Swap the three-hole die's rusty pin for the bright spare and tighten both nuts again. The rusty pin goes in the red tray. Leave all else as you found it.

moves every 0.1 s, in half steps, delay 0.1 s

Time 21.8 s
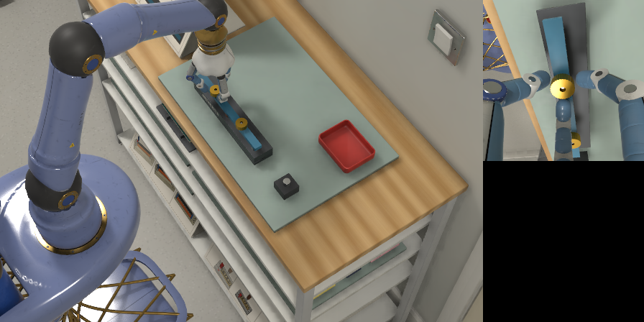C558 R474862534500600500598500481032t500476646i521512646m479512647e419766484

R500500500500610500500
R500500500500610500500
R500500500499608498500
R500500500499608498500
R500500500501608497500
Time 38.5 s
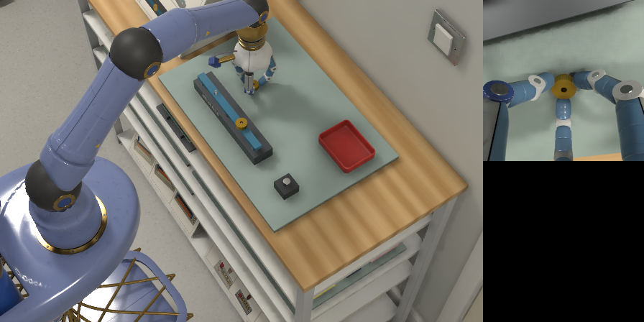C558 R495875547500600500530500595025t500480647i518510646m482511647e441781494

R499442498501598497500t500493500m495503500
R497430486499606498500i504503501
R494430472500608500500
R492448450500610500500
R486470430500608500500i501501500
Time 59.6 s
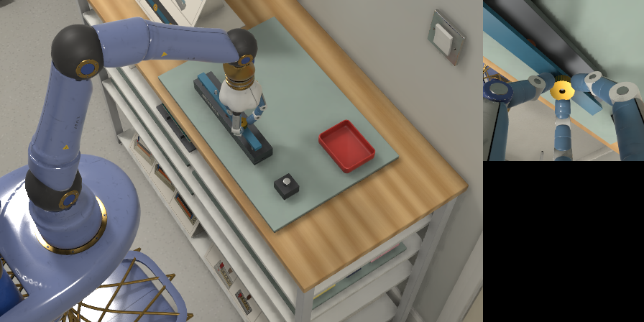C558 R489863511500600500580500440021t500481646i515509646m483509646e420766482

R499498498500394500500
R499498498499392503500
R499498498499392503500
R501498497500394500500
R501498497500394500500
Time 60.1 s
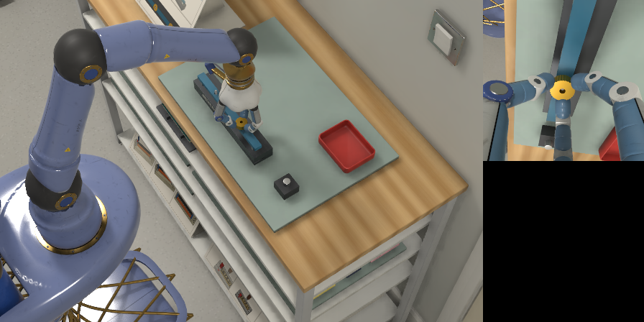C558 R489863512500600500593500536021t500481646i515509646m484509646e422766479

R501498497501392502500
R501498497501390502500
R501498497500392500500
R501498497498392501500i489492494
R503498497498392501500
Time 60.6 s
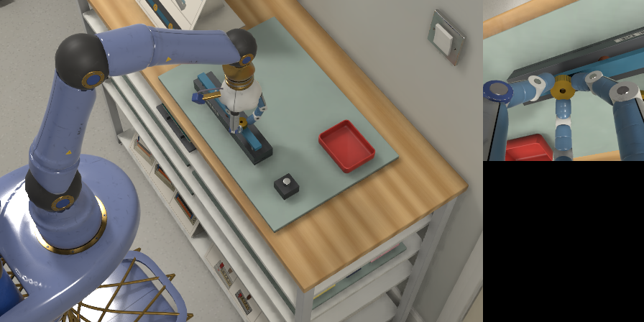C558 R488863511500600501519499598021t500481646i516509646m484509646e423766476

R503498497500394500500
R504498499501394502500
R504498499501392502500
R502498499500390500500
R502498499500392500500
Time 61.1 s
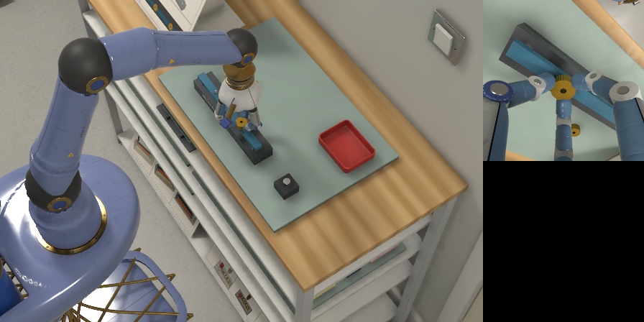C558 R488863511499600500428499569021t500481646i516509646m484510646e424766474

R502498499500392500500
R502498499500394500500
R502498499500414500500
R502498499500438500500
R502498499500452500500
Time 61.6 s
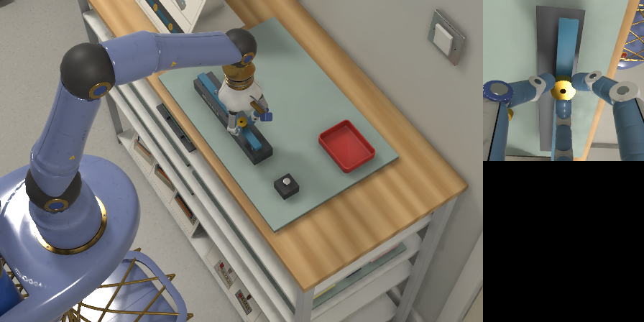C558 R488863511500600500402500481021t500481646i516509646m484510646e425766471

R502500499500456500500e513502484
R502502499498458501500t500508496i491494495m510493495e531508458
R502500499500470500500t500503499i497498499m504497499e532510454
Rt500499500i501500500m500501500e520508469
R501500502500532500500i502500500m500501500
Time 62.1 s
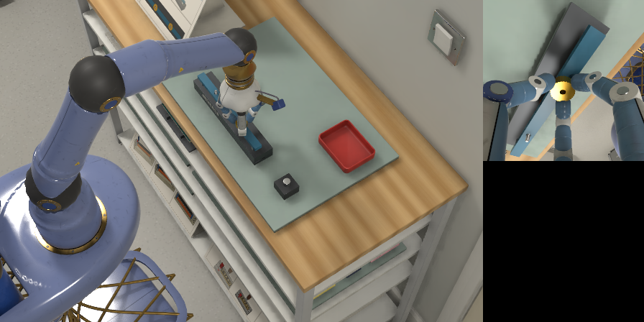C558 R489863511500600500416500445021t500481646i515509646m482510647e430767464

R501500502500580500500t500498500i502500500m499501499
R500500500501604497500t500497500i502501500m498500499
R500500500501610497500i502502500m498500499
R500498500500608500500t500499500
R500498500500608500500
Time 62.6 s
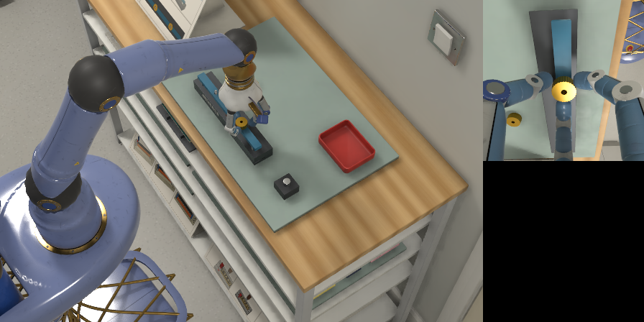C558 R489863511500600500400500510028t500478646i518511646m480511646e429767466

R500500500499608498500t500499500i502501500
R500500500499608498500
R500500500501608497500
R500498500501608497500
R500498500500610500500
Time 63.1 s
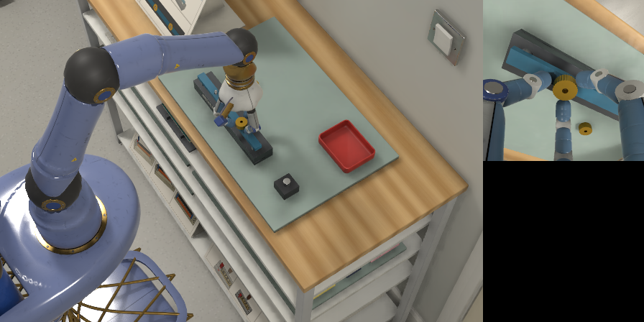C558 R489863511500600500456500590031t500477646i521512646m480512646e427766469

R500500500500608500500t500499500
R500500500499608498500t500499501m499501501
R498500501499608498500
R500500500502610499500
R500500500502608499500
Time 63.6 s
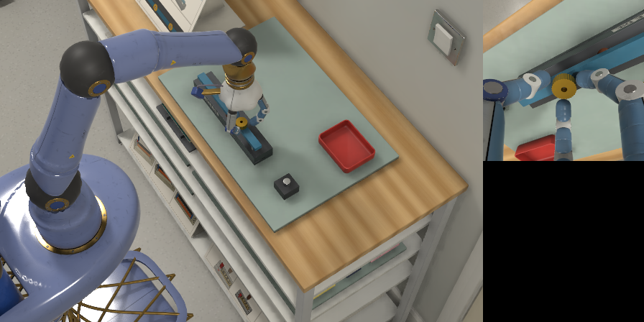C558 R489863511500600500553500585032t500475647i521512646m479512647e425766473

R499498498499608498500
R500498500499606498500
R500500500500608500500
R500500500500610500500
R500500500499610498500
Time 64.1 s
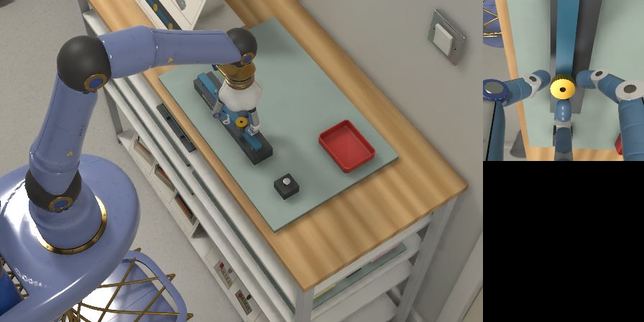C558 R489863511500600500600500500033t500475647i521512646m479513647e424766475

R500500500501608497500
R500500500501608497500
R499498498499608498500
R500498500500608500500
R500500500500608500500
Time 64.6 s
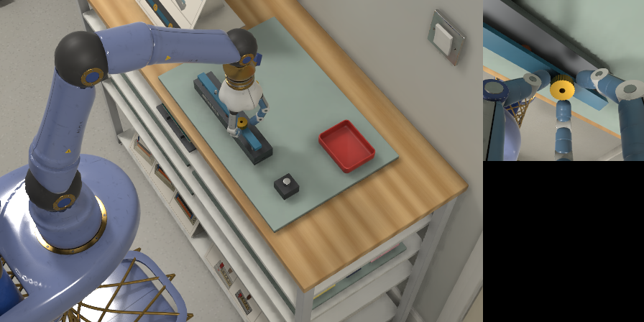C558 R489863511500600500553500415033t500475647i521512646m479513647e422766478

R500500500499606498500
R500500500499610498500
R500500500499610498500
R500500500500604500500t500503500i498499500m503498500e497502503
R498500501500582500500t500506500i496498500m505497500
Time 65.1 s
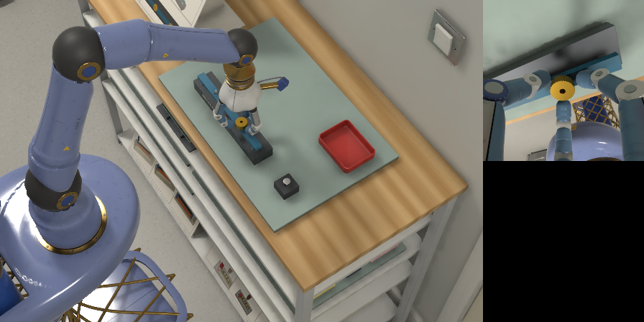C558 R489863511500600500455500411033t500475647i521512646m479513647e421766481

R500498500500556500500
R500498500499544498500t500505500i496497500m505497500
R500502500500540500500t500503499i498499499m504498498e493500515
R499502498500540500500t500506497i493496497m509495496e482506548
R500500500500530500500t500510495i489494494m513491493e479508551
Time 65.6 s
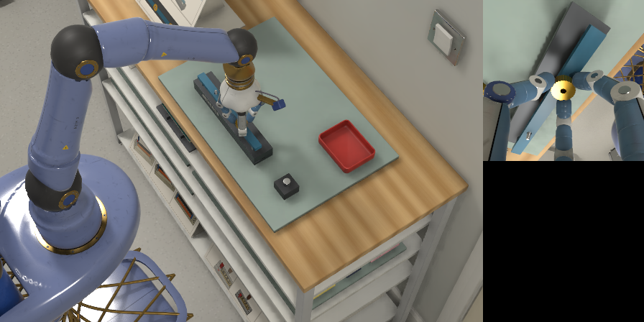C558 R489863511500600500414500449023t500481647i517510647m483511648e420766482

Rm512491493
Rt500510495i488495494
Rt500507496i492497496m507493495
Rt500507497
hold
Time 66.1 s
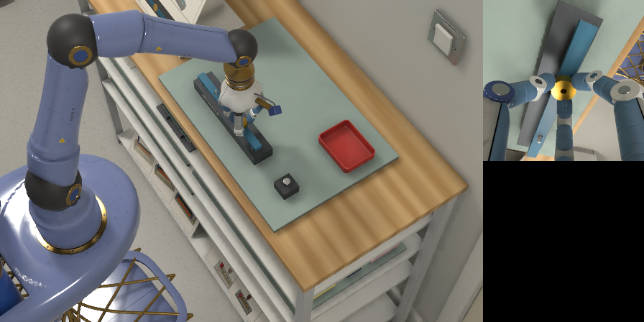C558 R489863511500600500408500461021t500482646i516509646m484511646e417767489

Rm508492496
R500496500
hold
hold
R502496499500456500500
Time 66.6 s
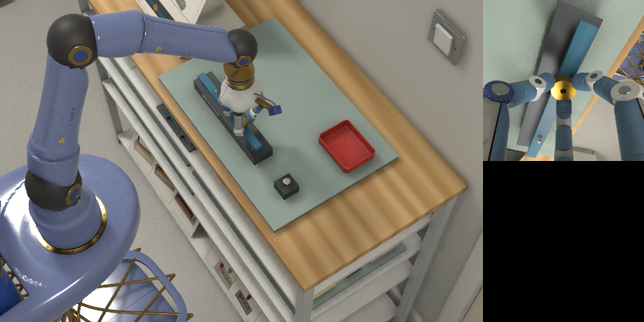C558 R489863511500600500408500461021t500481646i516509646m484510647e417767489

R502496499500410500500
R500496500500392500500t500508496i492495496m511492494
R500496500500390500500t500509496i491493496m513492493
R500498500500390500500t500511495i490492495m515492492
R500498500501390502500i490492494m516492491
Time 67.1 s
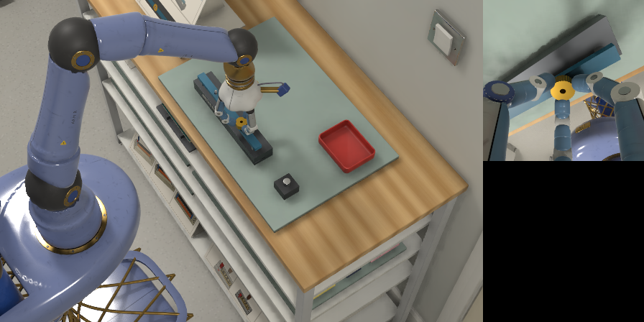C558 R489863511500600500468500405021t500481646i515510645m482509647e419766485

R500496500501392502500
R499496498501392502500
R499496498500390500500
R499496498500388500500
R499496498501390502500
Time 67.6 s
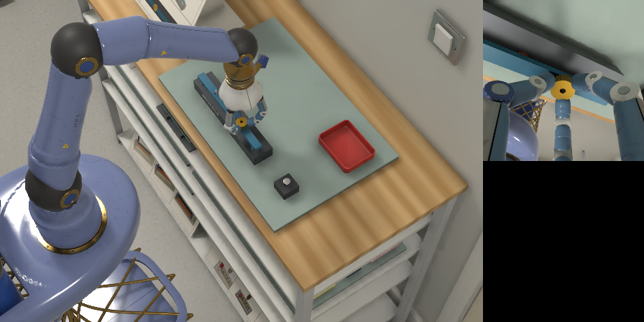C558 R489863511500600500556500417021t500481646i515509645m483509646e420766482

R501498497501390502500
R501498497501392502500
R501496497500390500500
R501496497500390500500t500512494m514492492
R501496497498392501500
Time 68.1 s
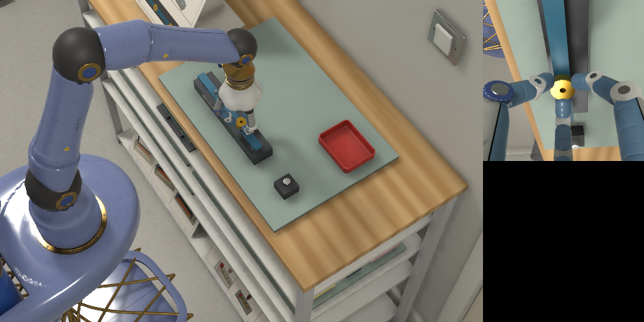C558 R489863511500600500600500505021t500481646i516508645m484509646e421766479

R501498497499390503500
R501496497501390502500
R501496497500390500500
R501496497500390500500
R502496499498390501500i488493494m512491493
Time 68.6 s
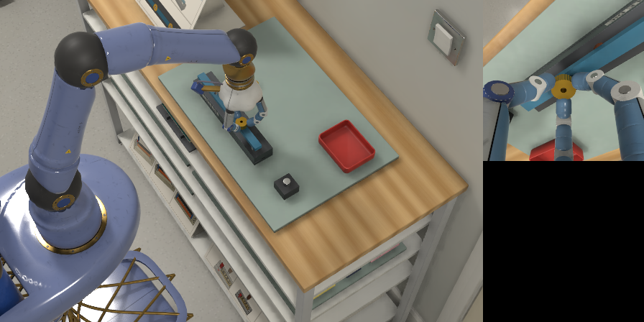C558 R489863511500600500539500592021t500482646i517509646m485510646e423766476

R502498499498390501500
R501498497501390502500
R501496497501392502500
R502496499500390500500
R502498499500390500500
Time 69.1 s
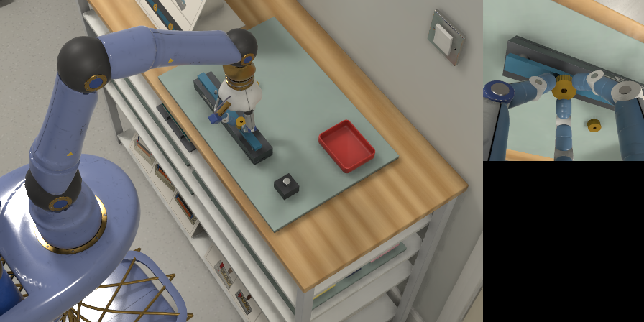C558 R489862511500600500450499587021t500482646i516510646m484510646e424766474

R502498499498390501500
R502498499498390501500
R501498497501390502500
R501498497501396502500
R502500499500420500500
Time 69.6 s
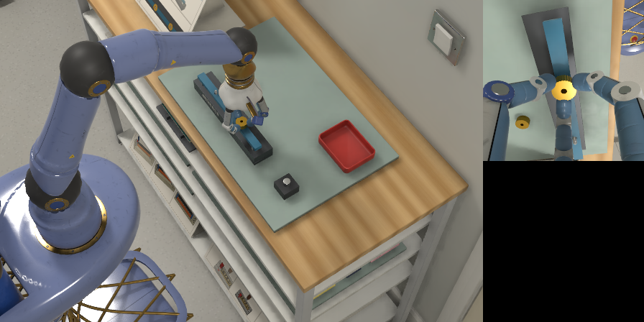C558 R489862511500600500400500502021t500482646i516510646m484510646e425766472

R500500500500444500500i489492494m514490492
R500500500500458500500e511504483
R500502500498460501500e529510457
R501502497499462503500e545518434
R502498499501470502500e539518440
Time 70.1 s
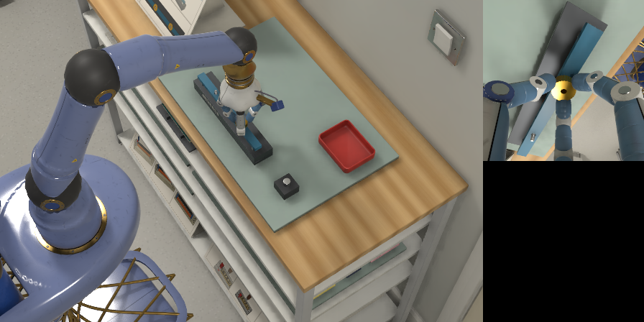C558 R489862511500600499414500449021t500482646i516509645m484509646e429767467

R502494499502486499500e521510464
R500494500
hold
hold
R503488501500528500500t500507497i494494497m510494495
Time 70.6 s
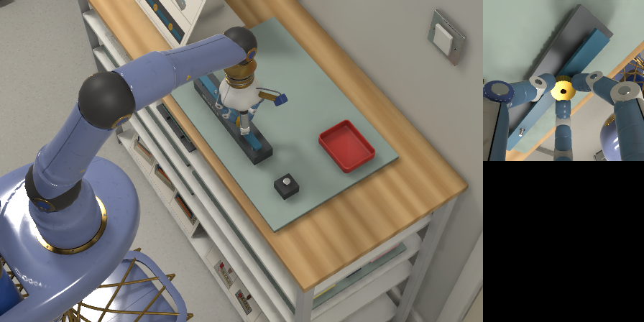C558 R489861511500600500422500437021t500482646i515509645m483509646e434769458

R510480505500560500500
R525482516499586498500t500508497i493494496m511494494
R540488527499604498500t500510496i491494495m512493494
R555494537501610497500t500511495i489493494m513492493
R562500541501612497500i488493494m513491493
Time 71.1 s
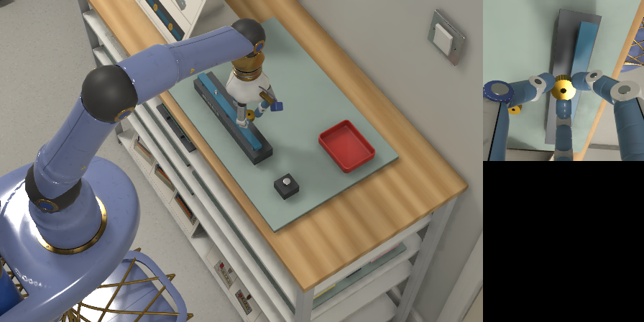C558 R495858515499600500400499502021t500481646i517509646m484510646e438772465

R562514541499614498500
R555530537499614498500t500511495
R540550526500612496500
R523562515500612496500
R508558505500614496500
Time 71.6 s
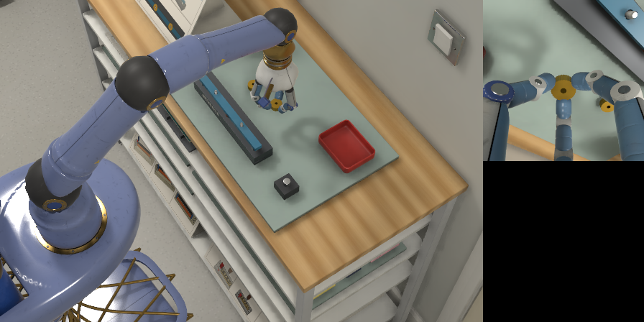C558 R509864524499600500443500582021t500481646i516509646m484509646e447779475

R503546501501608497500
R499532498501594497500
R500522500501574497500
R498512501500542500500
R499504498500514500500
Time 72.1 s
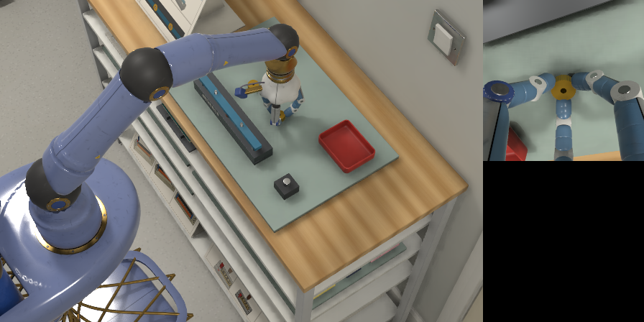C558 R510876525500600500530500595021t500481646i516509646m484509646e448782481

Rt500510496i490495495m510492495
Rt500508497i492496496m508493496
hold
hold
hold
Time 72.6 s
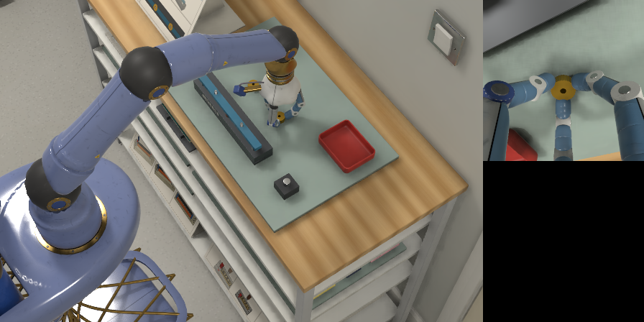C558 R510876524500600500536500593021t500481646i516509645m483509646e448782482

R499500503
hold
R500500500
hold
hold
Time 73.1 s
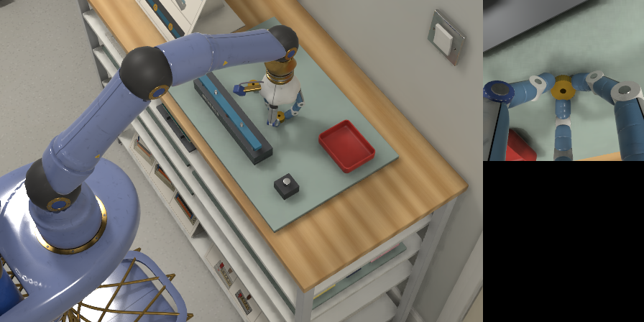C558 R510877525500600500536500593021t500481646i516509645m483509646e448782482

R500500500500502500500t500504498i496498498m505497498
R500500500500504500500t500499500i500499500m501500500
R500500500500500500500i501500500m499500500
R500496500t500498500i501501500m498501500
R500480500500508500500t500498500i502501500m498501500
